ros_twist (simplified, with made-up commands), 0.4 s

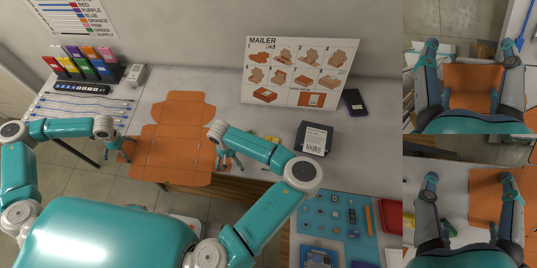R 445 -257 782, 1 -16 -99, 65 75 -11, 126, tips 0 -73 123, 72 0 124, 0 73 123, -72 0 123. L 410 243 781, -2 16 -99, 65 76 11, 126, tips 0 73 123, 73 0 123, 0 -70 124, -73 0 123. Base. Camera 93 -316 1653, 44 20 -87, 20 -97 -13

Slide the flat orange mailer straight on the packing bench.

right_twist: {linear: {x: 0.002, y: -0.004, z: 0.055}, angular: {x: 0.00, y: 0.00, z: 0.00}}
right_gripper: {position: 0.106}
right_thumb: {thumb_x: 0.000, thumb_y: 0.033, thumb_z: -0.001}
right_index: {index_x: -0.030, index_y: 0.000, index_z: -0.002}
right_middle: {middle_x: 0.000, middle_y: -0.027, middle_z: -0.004}
right_ring: {ring_x: 0.034, ring_y: 0.000, ring_z: -0.001}
left_twist: {linear: {x: 0.009, y: 0.002, z: 0.032}, angular: {x: 0.00, y: 0.00, z: 0.00}}
left_gripper: {position: 0.126}
left_thumb: {thumb_x: 0.000, thumb_y: 0.000, thumb_z: 0.000}
left_index: {index_x: 0.000, index_y: 0.000, index_z: 0.000}
left_middle: {middle_x: 0.000, middle_y: -0.003, middle_z: 0.000}
left_ring: {ring_x: 0.000, ring_y: 0.000, ring_z: 0.000}
cmd_vel: {linear: {x: 0.000, y: 0.000}, angular: {z: 0.000}}
